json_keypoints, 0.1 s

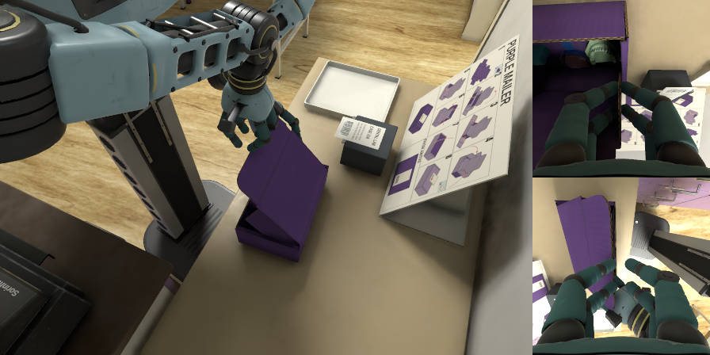R 329 -1 1051, -8 -2 -100, -96 -27 9, 10, tips 19 -14 131, 19 13 131, -19 14 131, -19 -13 131. L 352 115 928, 62 16 -77, -22 97 2, 0, tips 19 5 129, 19 -9 130, -19 -8 130, -19 6 130. Base. Camera 626 -309 1535, -36 43 -83, 80 59 -5
{"right": {"points": [338.7, 2.3, 1170.1, 342.9, 3.5, 1049.3, 314.1, -4.6, 1051.9], "thumb": [18.8, -13.6, 130.6], "index": [18.6, 12.6, 131.1], "middle": [-18.6, 14.0, 130.8], "ring": [-18.6, -13.4, 130.9]}, "left": {"points": [277.4, 95.4, 1019.6, 350.0, 124.3, 927.9, 354.4, 104.8, 927.5], "thumb": [18.6, 5.0, 129.3], "index": [18.6, -8.9, 129.5], "middle": [-18.6, -7.6, 130.5], "ring": [-18.6, 5.6, 130.4]}, "base": [0.0, 0.0, 0.000]}

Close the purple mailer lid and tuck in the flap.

{"right": {"points": [341.8, 2.9, 1167.7, 342.2, 3.0, 1047.2, 321.0, -3.0, 1049.1], "thumb": [18.8, -9.6, 130.6], "index": [18.6, 7.6, 131.1], "middle": [-18.6, 10.9, 130.8], "ring": [-18.6, -9.3, 130.9]}, "left": {"points": [278.5, 96.4, 1018.5, 350.7, 125.5, 926.6, 355.1, 106.1, 926.1], "thumb": [18.6, -4.4, 125.0], "index": [18.6, 5.1, 123.1], "middle": [-18.6, 14.6, 117.5], "ring": [-18.6, -16.1, 117.7]}}
